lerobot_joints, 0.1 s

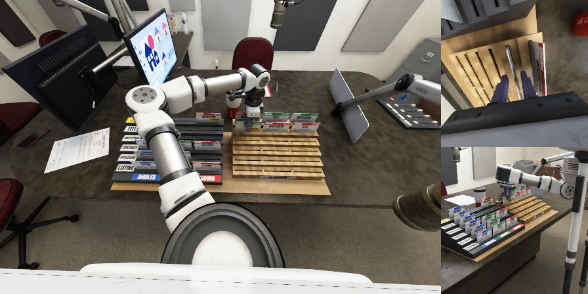R joints -38 101 92 100 79 86 28, 745 -112 158, 1 0 -100, 100 1 1, 26. Torso joints 610. Base. Head 2 52. Camera 245 2 634, 61 2 -79, 3 -100 0
{"j1.pos": -37.7, "j2.pos": 101.3, "j3.pos": 92.0, "j4.pos": 99.7, "j5.pos": 79.4, "j6.pos": 85.7, "j7.pos": 28.3, "grip.pos": 24, "t1.pos": 609.9, "forward.pos": 0.0, "left.pos": 0.0, "turn_left.pos": 0.0, "pan.pos": 1.7, "tilt.pos": 52.4}

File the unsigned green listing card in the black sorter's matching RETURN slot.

{"j1.pos": -37.7, "j2.pos": 101.0, "j3.pos": 92.3, "j4.pos": 99.7, "j5.pos": 79.9, "j6.pos": 85.6, "j7.pos": 28.1, "grip.pos": 0, "t1.pos": 610.1, "forward.pos": -0.1, "left.pos": 0.1, "turn_left.pos": 0.0, "pan.pos": 1.7, "tilt.pos": 52.4}
